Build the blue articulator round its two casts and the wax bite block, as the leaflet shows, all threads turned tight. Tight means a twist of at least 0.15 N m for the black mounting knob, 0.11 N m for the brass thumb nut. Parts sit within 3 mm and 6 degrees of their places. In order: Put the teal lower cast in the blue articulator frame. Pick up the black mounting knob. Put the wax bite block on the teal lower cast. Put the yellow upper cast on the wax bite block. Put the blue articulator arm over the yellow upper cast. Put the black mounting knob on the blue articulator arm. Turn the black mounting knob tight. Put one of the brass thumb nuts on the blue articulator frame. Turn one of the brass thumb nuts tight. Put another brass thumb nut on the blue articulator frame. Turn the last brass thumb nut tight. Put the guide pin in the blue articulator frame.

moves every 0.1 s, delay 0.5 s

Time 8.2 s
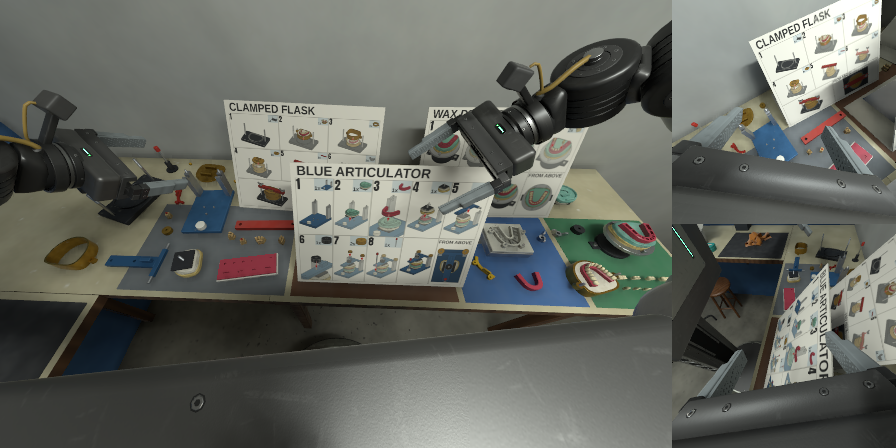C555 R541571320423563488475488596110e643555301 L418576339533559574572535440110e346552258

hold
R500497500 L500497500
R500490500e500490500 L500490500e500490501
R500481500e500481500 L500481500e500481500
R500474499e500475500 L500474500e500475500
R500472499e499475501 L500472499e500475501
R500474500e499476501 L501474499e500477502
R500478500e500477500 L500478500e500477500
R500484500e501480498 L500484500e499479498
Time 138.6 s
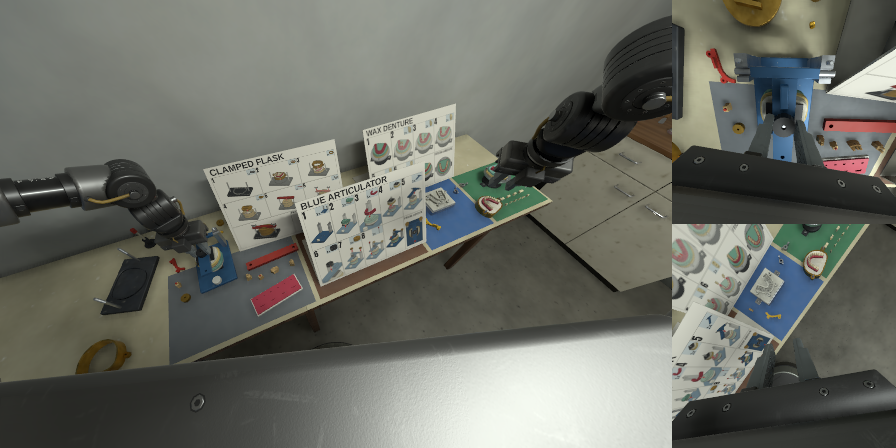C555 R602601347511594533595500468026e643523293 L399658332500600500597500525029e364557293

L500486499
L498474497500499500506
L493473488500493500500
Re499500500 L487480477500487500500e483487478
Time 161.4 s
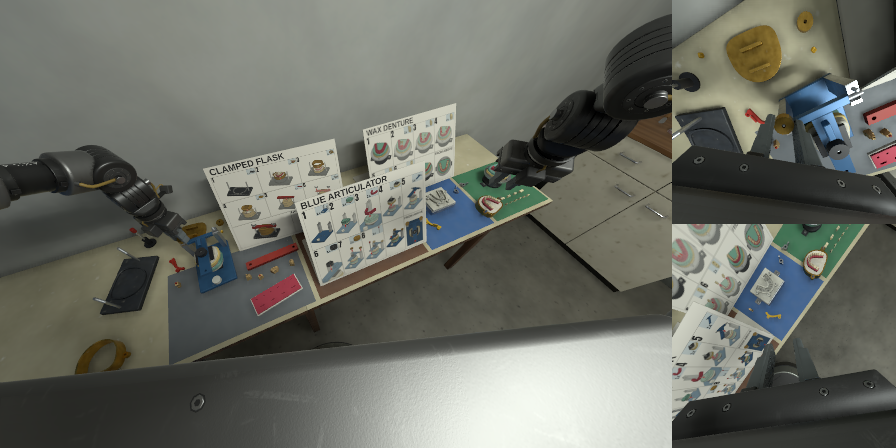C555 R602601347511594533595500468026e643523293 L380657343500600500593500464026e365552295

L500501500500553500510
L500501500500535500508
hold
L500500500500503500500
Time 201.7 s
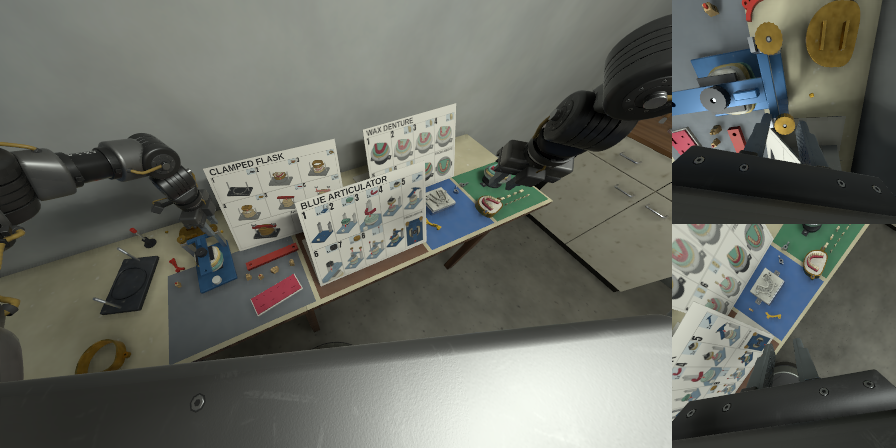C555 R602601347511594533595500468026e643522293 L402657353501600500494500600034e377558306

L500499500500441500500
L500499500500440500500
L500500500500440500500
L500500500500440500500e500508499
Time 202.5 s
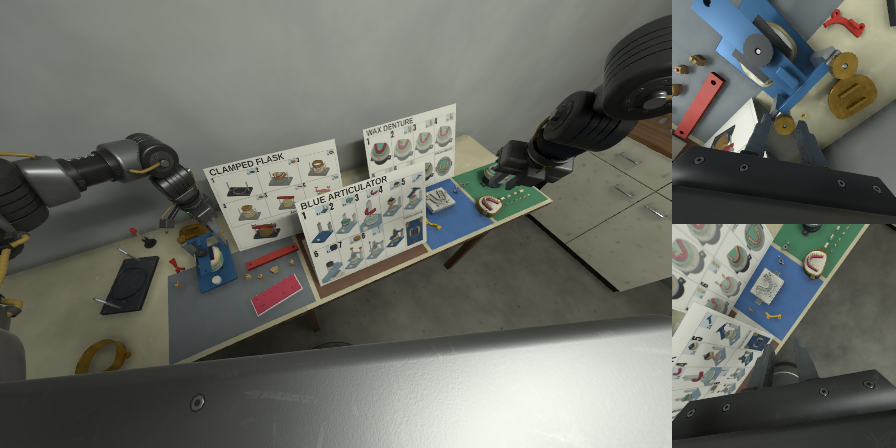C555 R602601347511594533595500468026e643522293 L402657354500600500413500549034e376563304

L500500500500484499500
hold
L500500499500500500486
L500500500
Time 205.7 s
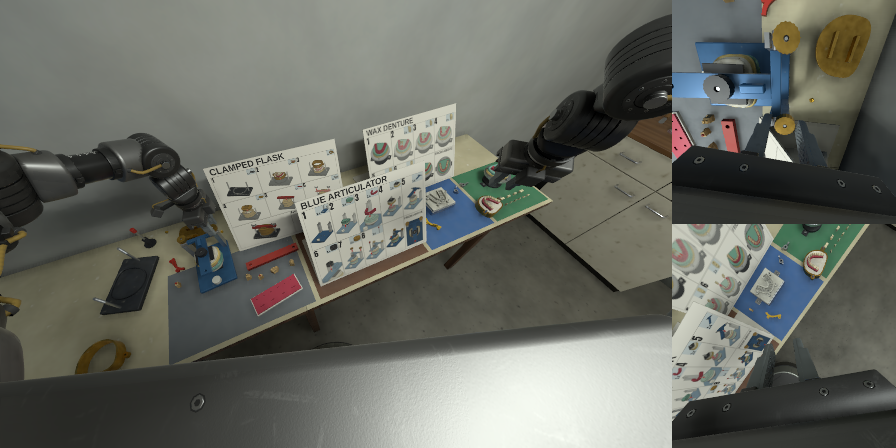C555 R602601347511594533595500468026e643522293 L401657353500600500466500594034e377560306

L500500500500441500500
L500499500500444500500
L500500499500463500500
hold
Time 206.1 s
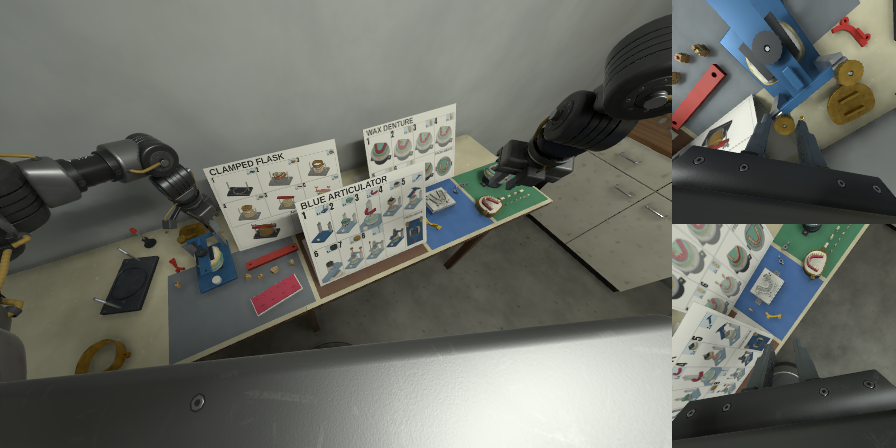C555 R602601347511594533595500468026e643522293 L402657354500600500408500539034e376564304

hold
L500500500500500500487
hold
L500500500
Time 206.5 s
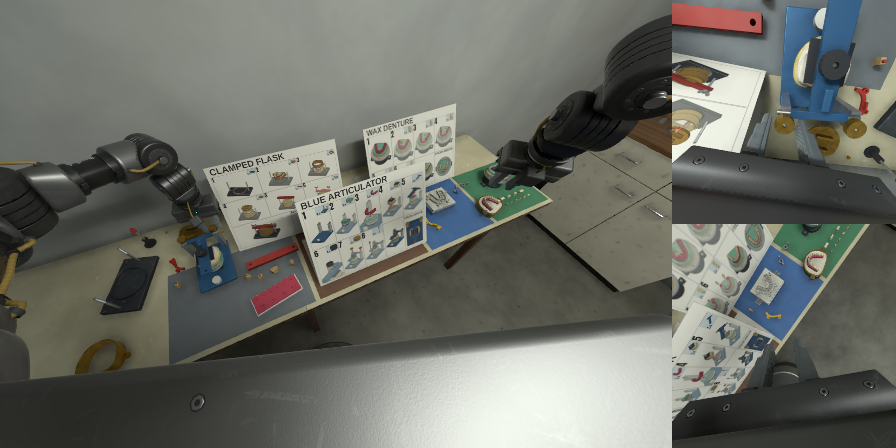C555 R602601347511594533595500468026e643522293 L401657354500600500408500461034e376568303

hold
L500500500500504500500
L500500500500523500494
L500501500500544500500e500491502
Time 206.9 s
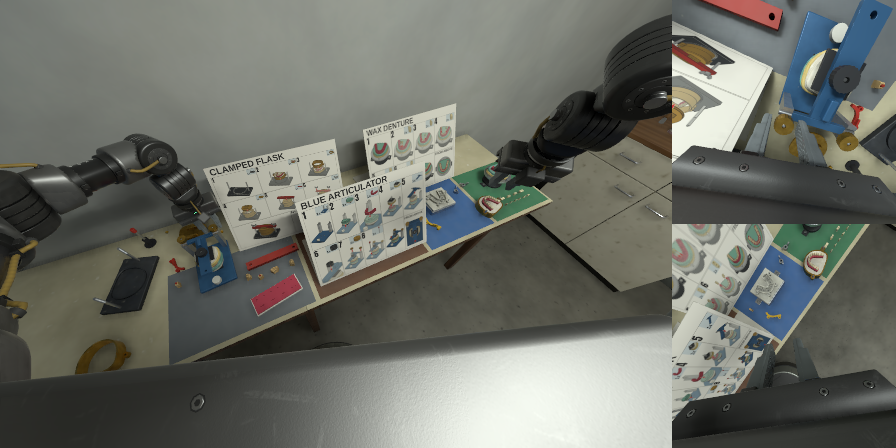C555 R602601347511594533595500468026e643522293 L402657354500600500415500448030e376568303

L500501500500557500500
L500501500500560500500
L500501500499560500500
L500501500500560500500e502489504
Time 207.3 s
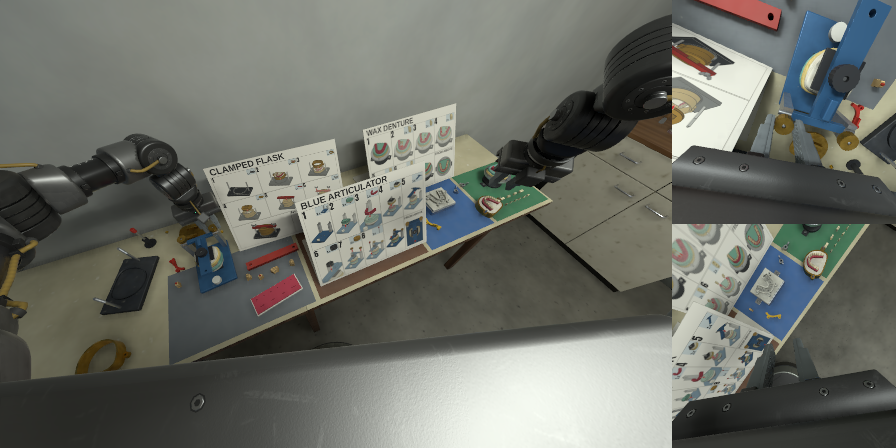C555 R602601347511594533595500468026e643522293 L401657354500600500412500452026e376568303

L501501500500560500500
L501501500500559501500
L501501500500559501500
L501501500500556500510
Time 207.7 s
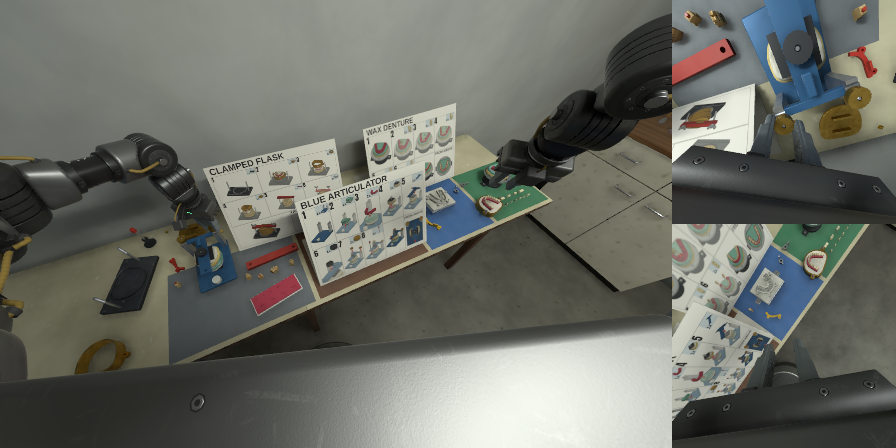C555 R602600347511594533595500468026e643522293 L401657354500600500403500526026e375565304

L501501499500537500508
L500500499500516500500
hold
L499499500500496500500e501496501
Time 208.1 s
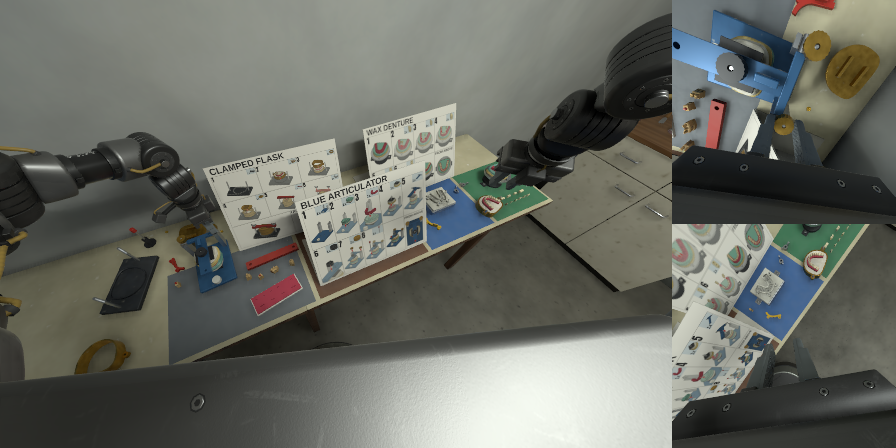C555 R602600347511594533595500468026e643522293 L401657354500600500453500588025e377561305

L499500500500477500500
L500500501500455500500
L500500500500442500500
L500499500500440500500
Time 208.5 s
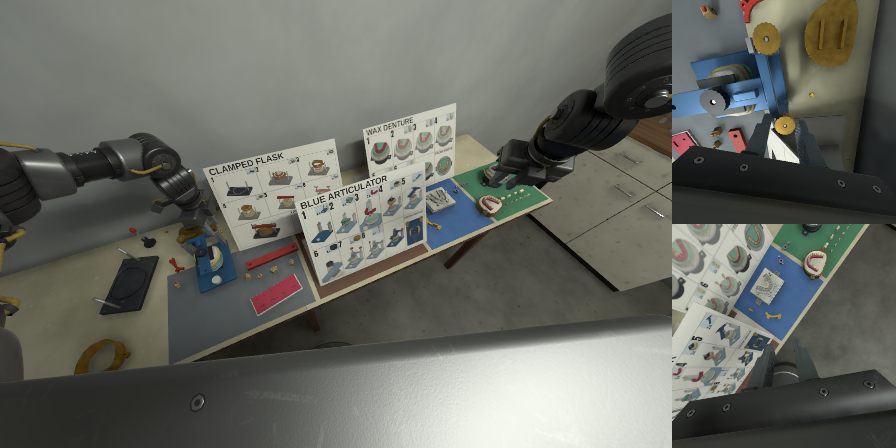C555 R602600347511594533595500468026e643522293 L402657353500600500495500600033e377559306

L500500499500441500500e498510497
L500500500500440500500
L500500500500441500500
L500499500500440500500e499508498
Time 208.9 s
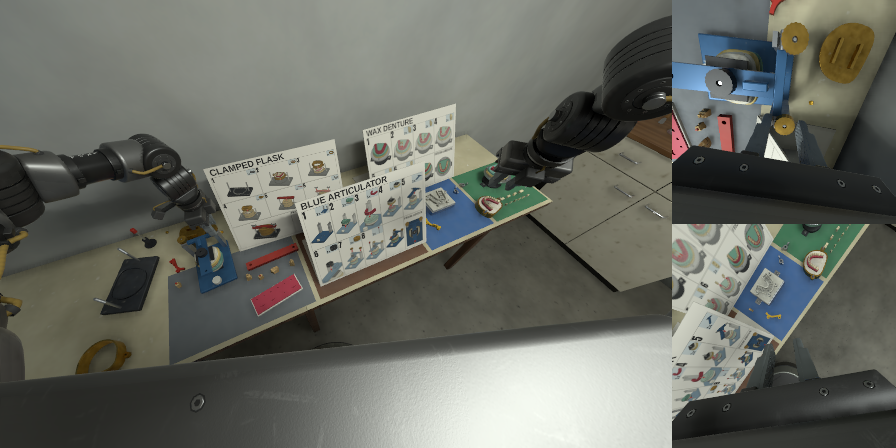C555 R602601347511594533595500468026e643523293 L401658354500600500456500590033e377560306

L500500500500440500500
L500500500500445500500
L500500500500464500500
L500500500500484500500
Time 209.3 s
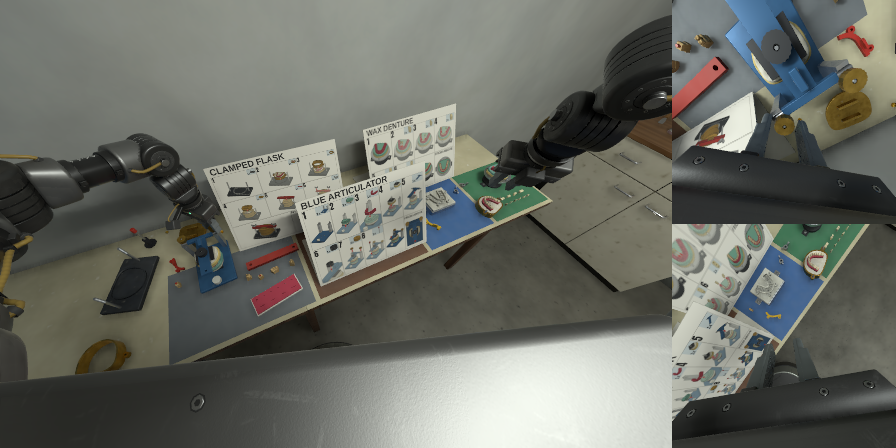C555 R602601347511594533595500468026e643522293 L402657354500600500404500529033e376564304

hold
L500500499500500500487
hold
hold
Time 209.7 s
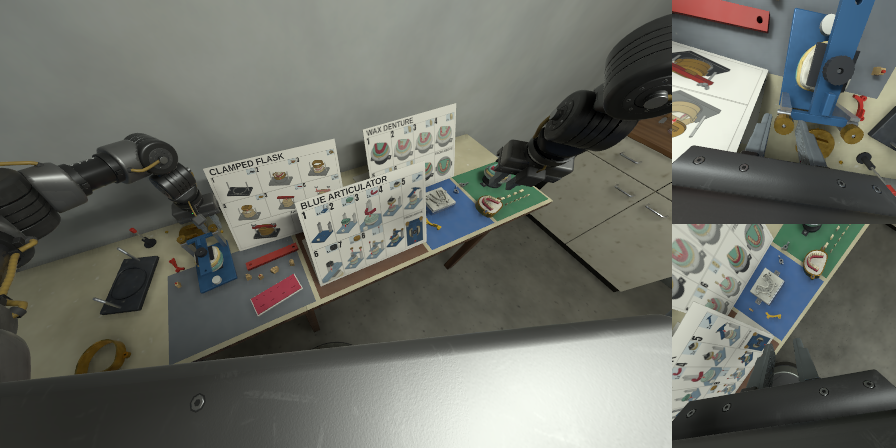C555 R602601347511594533595500468026e643522293 L401657354500600500411500454033e376568303

L500500500
hold
L500500500500500500493
L500500500500500500504
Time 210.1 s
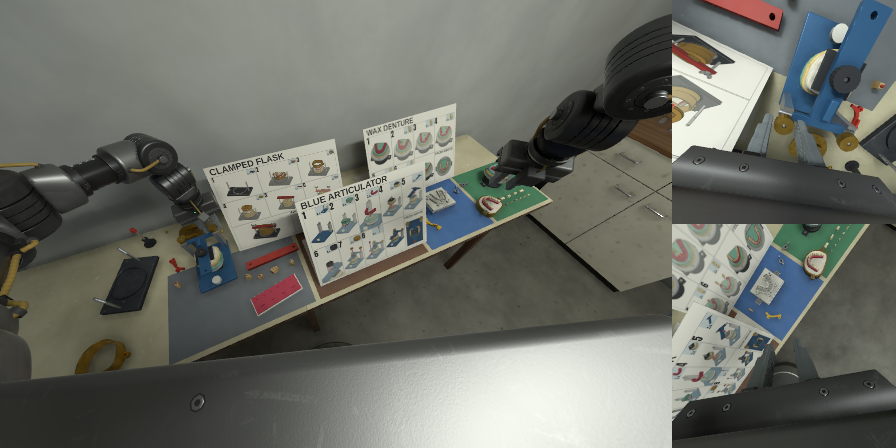C555 R602601347511594533595500468026e643522293 L401657353500600500415500448026e376568303

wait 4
L500500500500523500500
L500501500500546500500e501491503
L500501500500559500500
L500501500500560500500
L500501500500560500500
L500501500500560500500e502489504
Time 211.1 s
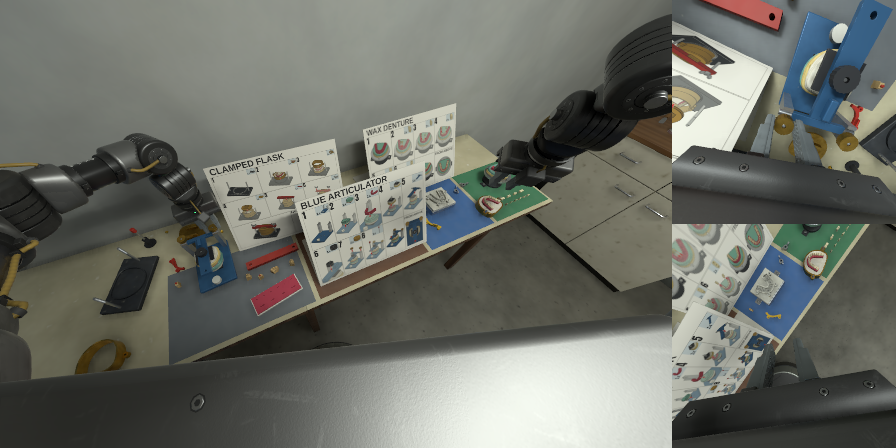C555 R602601347511594533595500468026e643522293 L401657354500600500414500449026e376568303

L501501500500559500500
L501501500500559500500
L501501500500560500500
L501501500500556500510
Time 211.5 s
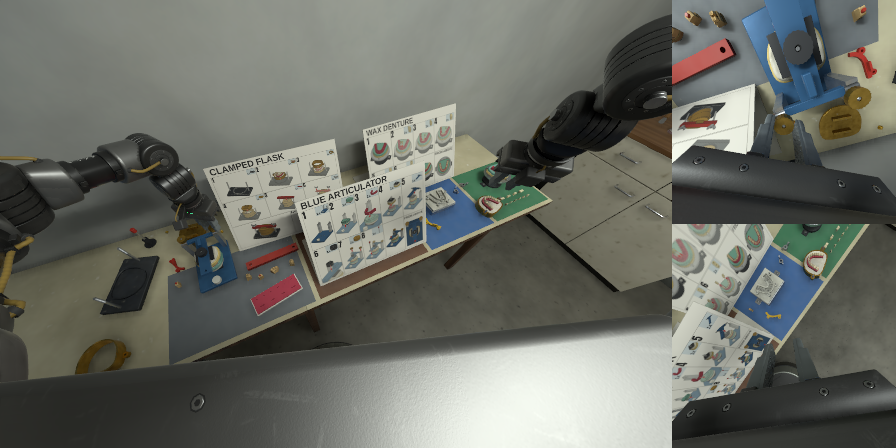C555 R602601347511594533595500468026e643522293 L401657354500600500403500526026e376565304

L501501499500537500508
L501501499500515500500
L500500500500503500500
L499499500500496500500
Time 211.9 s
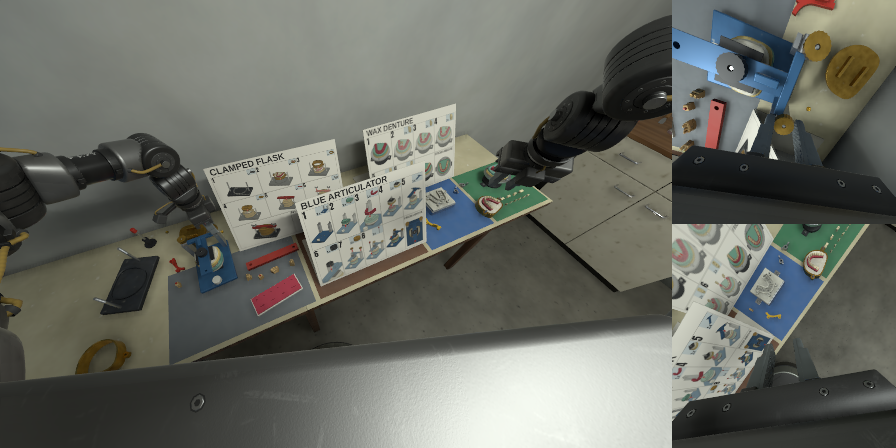C555 R602601347511594533595500468026e643523293 L401657354500600500453500588026e377561305

L500499500500477500500e500500500
L500499500500456500500
L500500500500443500500
L499500500500440500500
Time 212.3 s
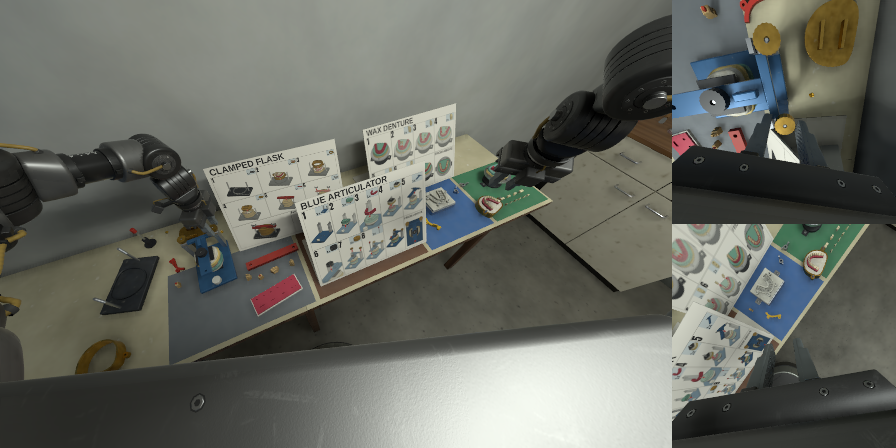C555 R602601347511594533595500468026e643522293 L402658353500600500495500600034e377559306

L500500500500440500500
L500500500500441500500e499508498
L500500499500441500500
L500499500500441500500
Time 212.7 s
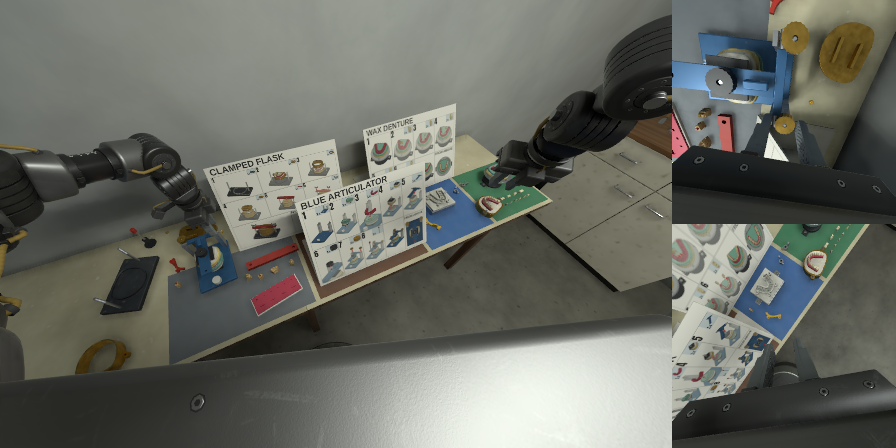C555 R602601347511594533595500468026e643522293 L402657354500600500457500590034e377560306

L500500500500440500500
L500500500500444500500
L500500500500463500500e500503499
L500500500500485500500
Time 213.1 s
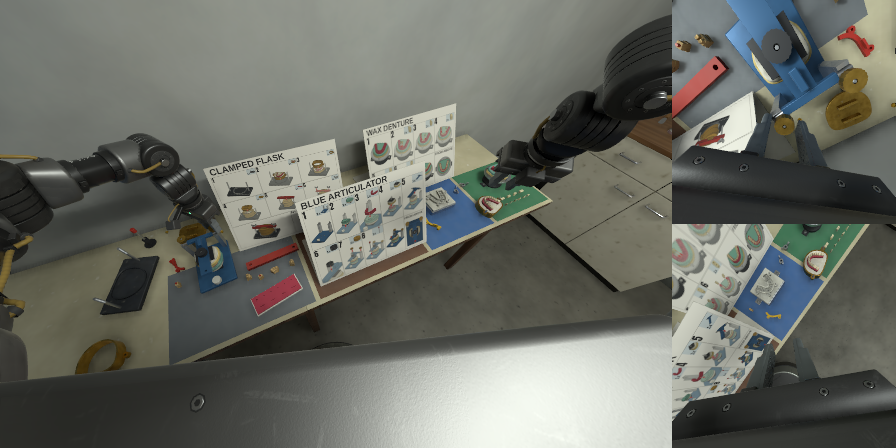C555 R602601347511594533595500468026e643522293 L402657354500600500404500529034e376564304

hold
L500500500500500500487
hold
hold
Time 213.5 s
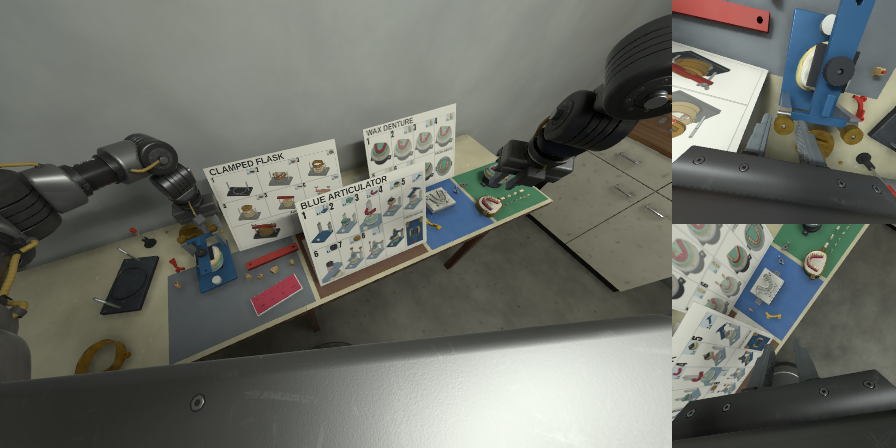C555 R602601347511594533595500468026e643522293 L402657354500600500412500453034e376568303

hold
L500500500500503500500
L500500500500517500493
L500501500500532500504
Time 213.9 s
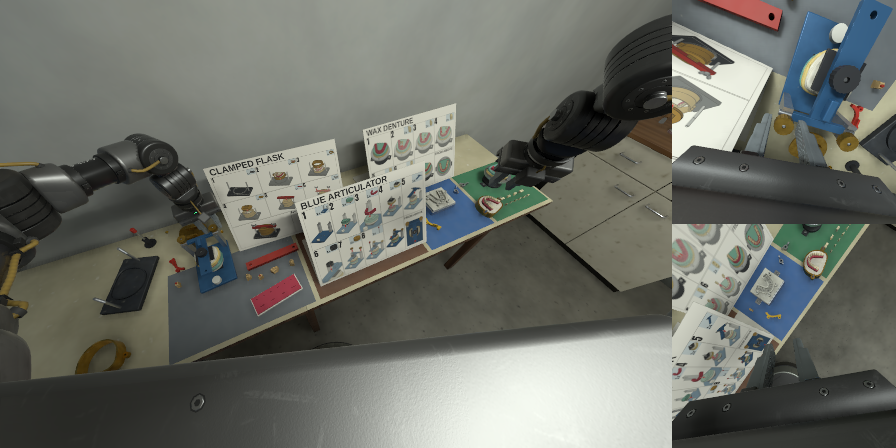C555 R602601347511594533595500468026e643522293 L401657354500600500415500448030e376568303

L500501500500541500500
L500501500500544500500
L500501500500544500500
L500501500500543500500e501491503
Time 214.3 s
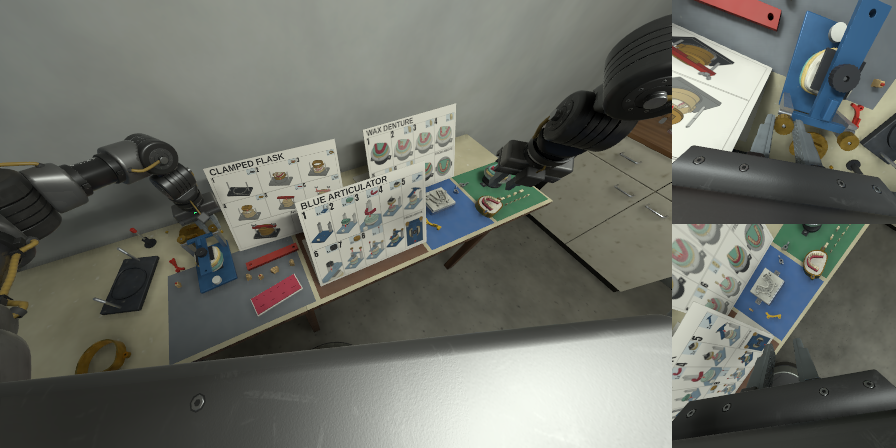C555 R602601347511594533595500468026e643522293 L401657354500600500413500451026e376568303

L500501500500540500500
L500501500500537500500
L501501500500534500500
L501501500500533500500
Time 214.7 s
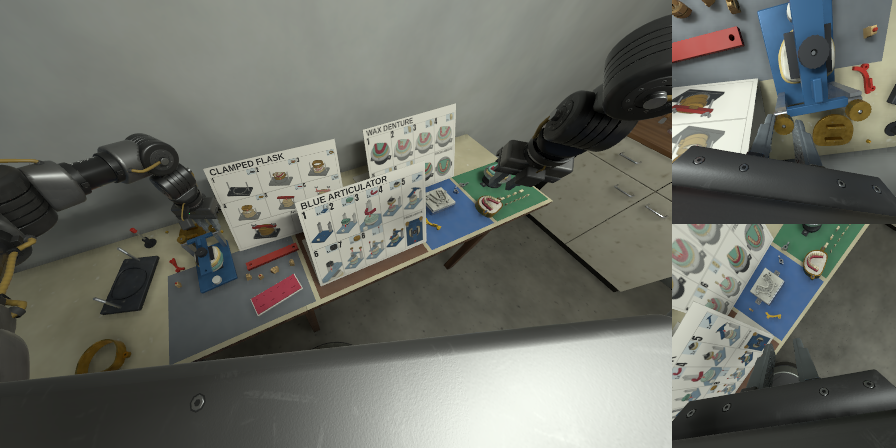C555 R602601347511594533595500468026e643522293 L401657354500600500400500505026e376566304

L501501500500533500500
L501501500500532500500
L501501500500521500500
L501500499500509500500
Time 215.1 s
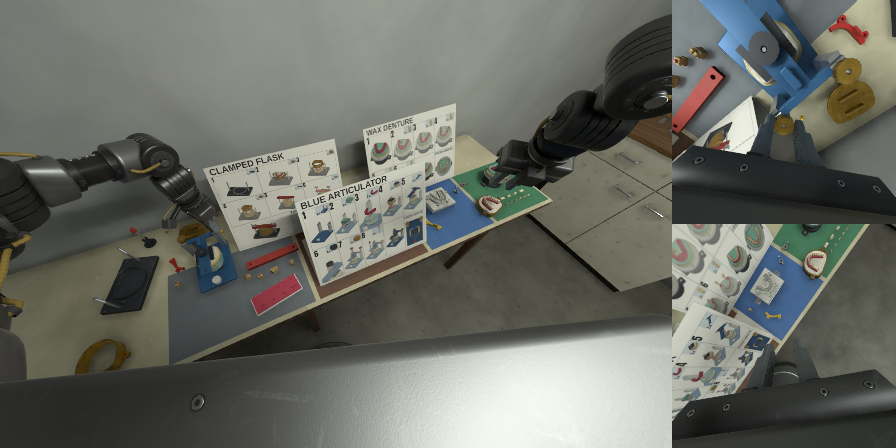C555 R602601347511594533595500468026e643522293 L401657354500600500417500556026e376563305

L500500499
hold
hold
hold
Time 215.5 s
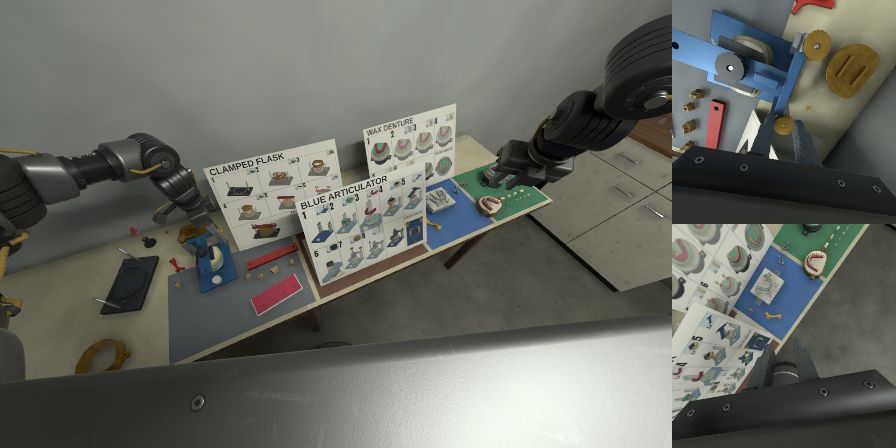C555 R602601347511594533595500468026e643522293 L401657354500600500449500586026e376561305

L500500499499512500500
L500500499499523500500e503492503
L500500499500520500500
hold
hold
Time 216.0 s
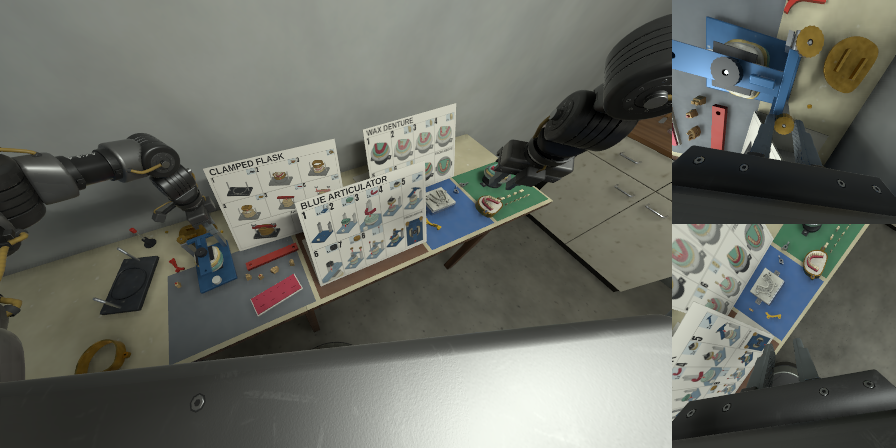C555 R602601347511594533595500468026e643522293 L401657354500600500452499588025e376561305

hold
L500500499500500500510
L500500499500500500508
hold
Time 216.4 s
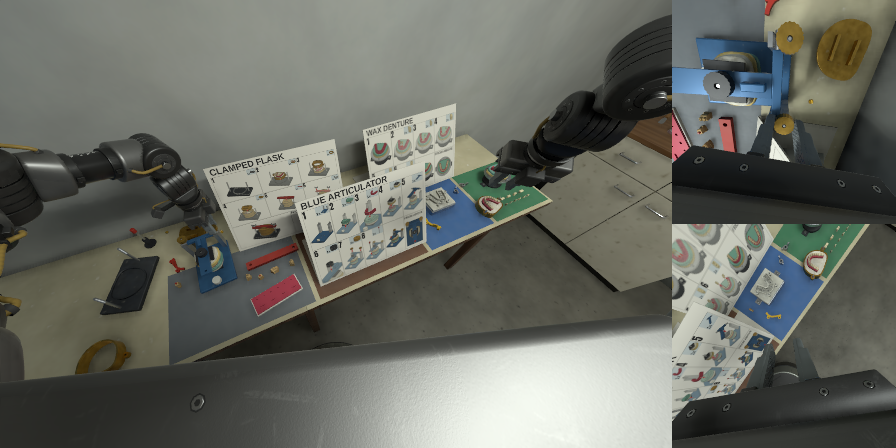C555 R602601347511594533595500468026e643522293 L401658354500600500472500596025e377559306

hold
L500500501500489500500
L500500501500469500500
L500500500500453500500
L500499500500446500500
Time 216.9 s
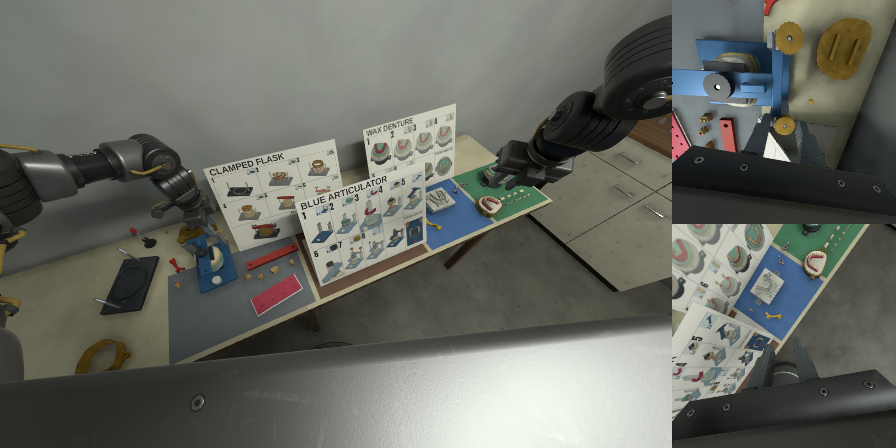C555 R602601347511594533595500468026e643522293 L401658353500600500472500596033e377559306

L500499500500445500500
L500499500500445500500e499507498
L500500500500457500500
L500500500500477500500
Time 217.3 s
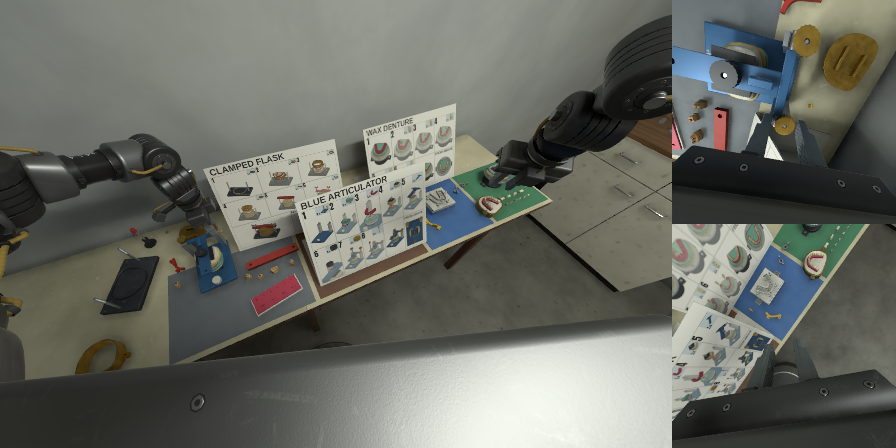C555 R602601347511594533595500468026e643522293 L402658354500600500448500585033e377560306

hold
hold
L500500499500500500487
hold
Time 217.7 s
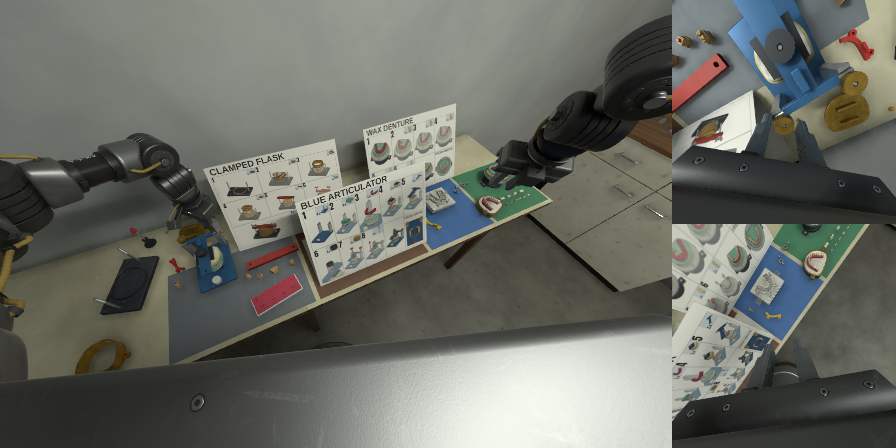C555 R602601347511594533595500468026e643522293 L401657354500600500404500527033e376564304

hold
hold
hold
hold
L500500500500507500494
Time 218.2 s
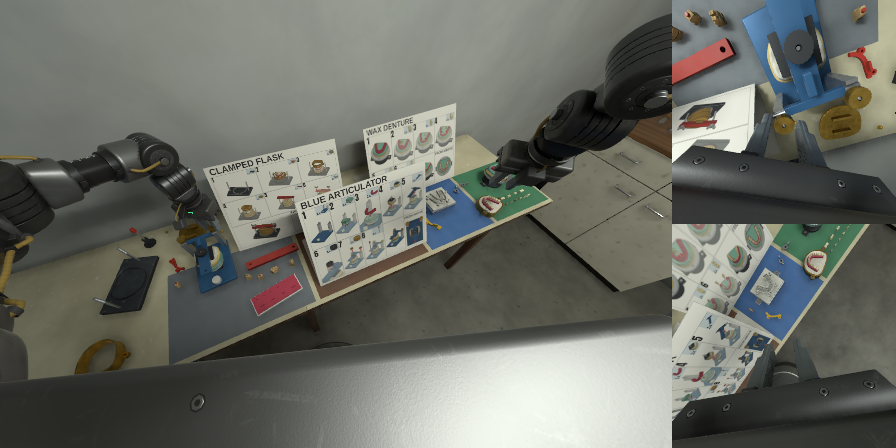C555 R602600347511594533595500468026e643522293 L401657354500600500401500515033e376565304

L500501500500519500500
L500501500500529500500
L500501500500533500500
L501501500500534500500
L501501500500534500500e502492503
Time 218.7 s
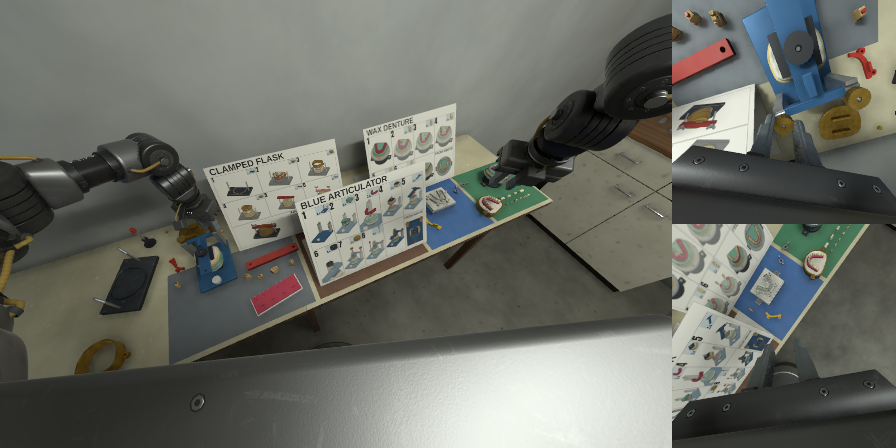C555 R602600347511594533595500468026e643522293 L401657353500600500401500515025e376565304

L501500500500527500504
L501500500500514499500
hold
hold
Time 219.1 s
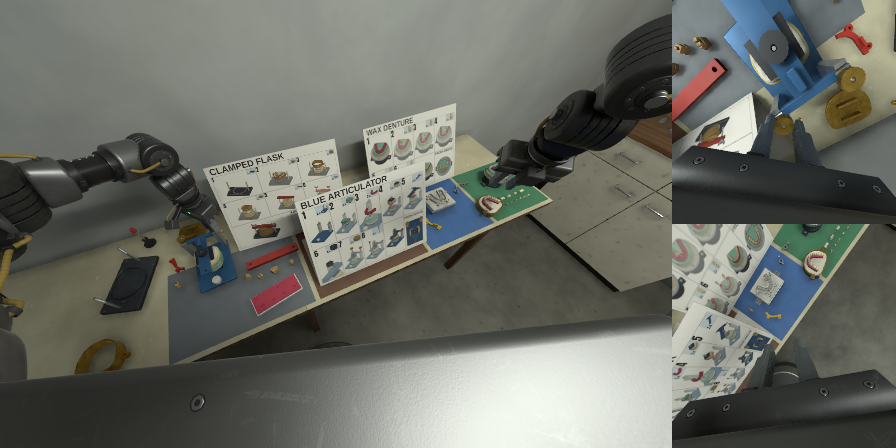C555 R602600347511594533595500468026e643522293 L401657354500600500411500546026e376564305

hold
hold
L501500500500500500504
hold
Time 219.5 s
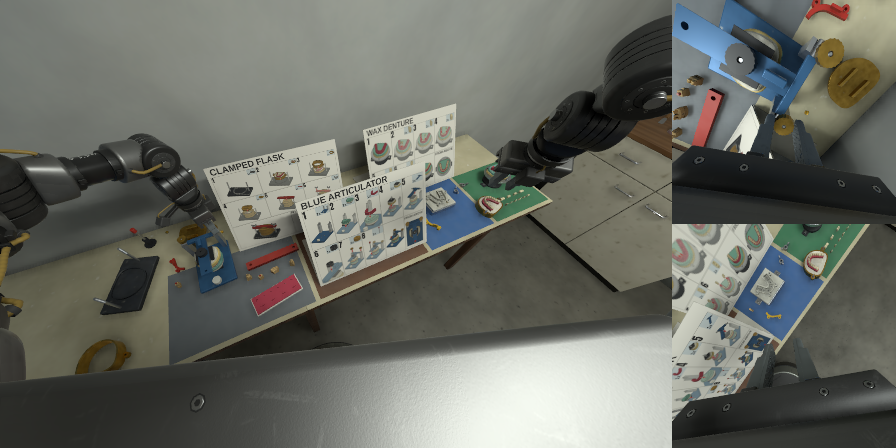C555 R602601347511594533595500468026e643522293 L401658354500600500433500574026e377562305

hold
L501500500500512500500
L501500500500523500500
L500500499500520500500
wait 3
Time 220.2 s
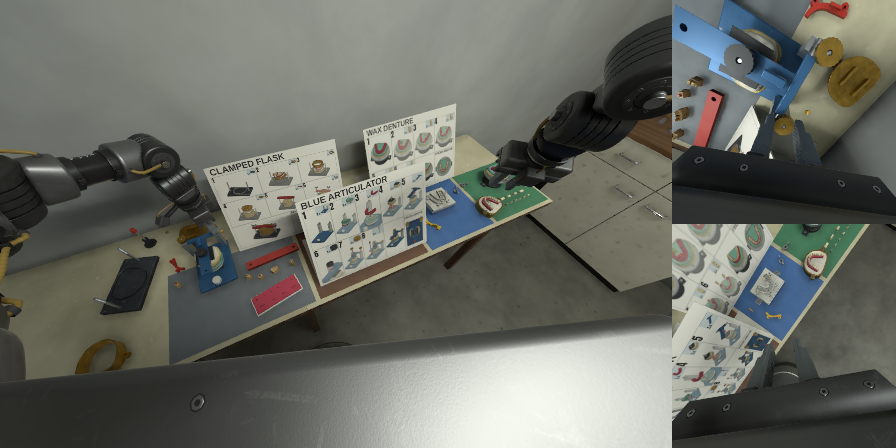C555 R602601347511594533595500468026e643522293 L401658354500600500433500575025e377562305

L500500499500501500510
L500500499500501500508
hold
hold
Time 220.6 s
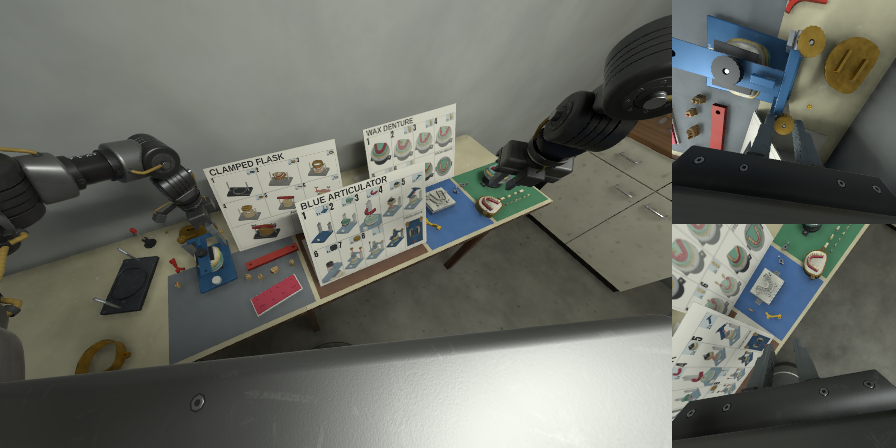C556 R602601347511594533595500468026e643522293 L401658354500600500451500587026e376561305

L497492500500501500500
L493480500500503501500
L483470500501508503500
L470468499502514505500
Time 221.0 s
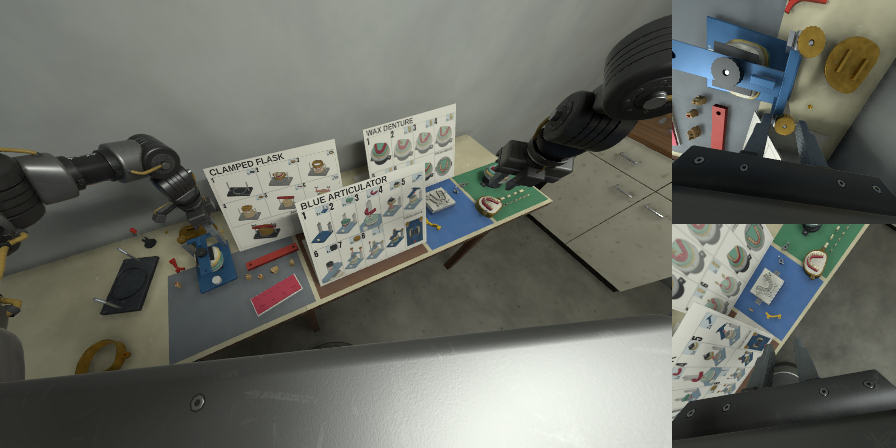C555 R602601347511594533595500468026e643522293 L401658353500600500452500588034e376561305

L460471498503518507500
L457476498502519507500
L457480498502519508500e485481484
L457484499501519508500
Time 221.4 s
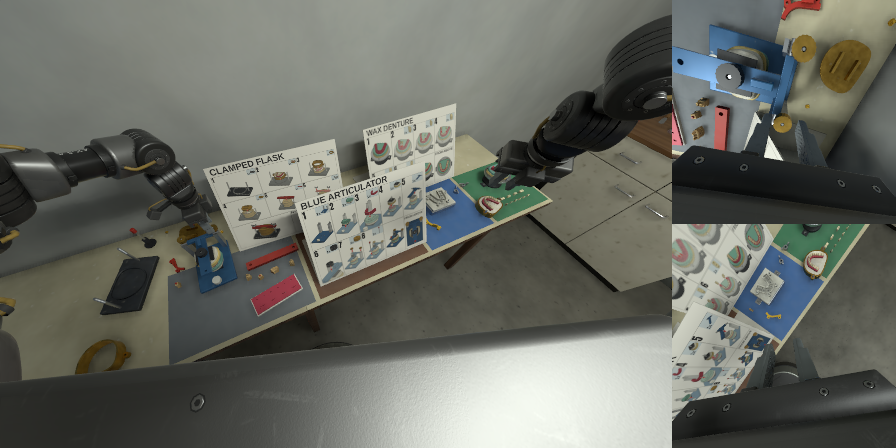C556 R602601347511594533595500468026e643522293 L400653353499600501454499589034e375559304

L458488499501519508500
L458493499501519508500
L457497498500519509500
L457501498500519509500
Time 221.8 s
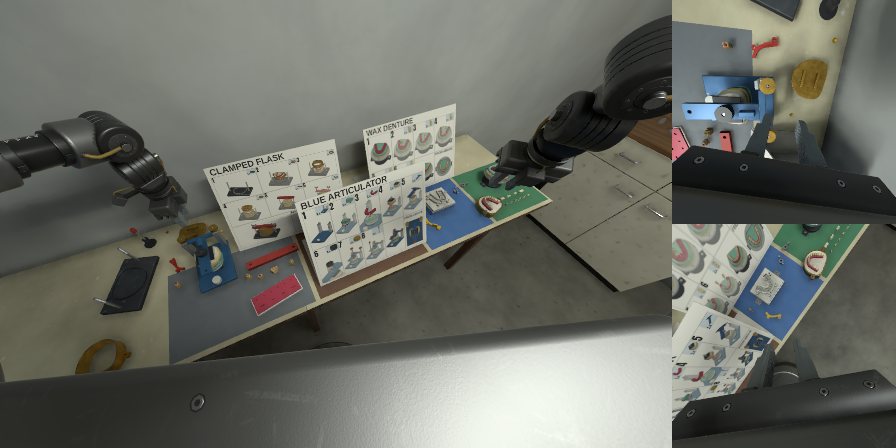C555 R602601347511594533595500468026e643523293 L384642353491599505477493597034e369551299

L457505498500518510500
L458510499499518510500
L458515499499518510500
L458520499498518509500
